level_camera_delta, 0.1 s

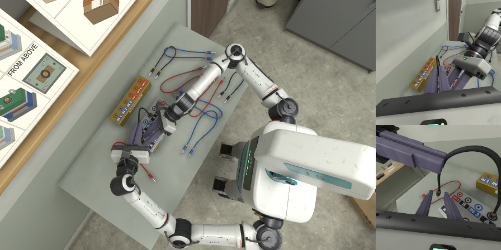R -194 904 142, -69 52 -50, -23 49 84, 36. L -203 800 182, 3 50 86, 100 0 -3, 5. Base. Camera 1085, 0 97 22, 100 0 0

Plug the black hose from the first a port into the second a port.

R488498498500501501500 L500499500501500500495 B500500500
